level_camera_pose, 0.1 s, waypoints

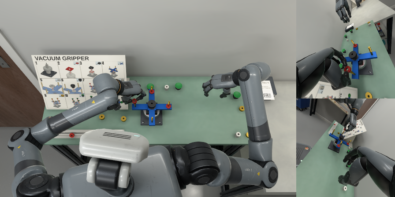R 292 928 489, 0 100 1, -96 0 26, 46, tips 17 15 123, 26 78 125, 6 78 125, -13 40 66. L -60 970 481, 2 100 -2, -87 0 -50, 8, tips 18 -28 108, 25 -60 109, 6 -45 63, -14 -43 56. Camera 1141, 0 89 45, 100 0 0
R573732372500600501404500526046t500500500i500500500m500500500r500500500 L485743370502600498413500450008t500500500i500500500m500500500r500500500

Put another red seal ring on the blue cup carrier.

Rt500499500r500500499 L485746371503600495413500450000t501498498i499506497m500501500r500501500
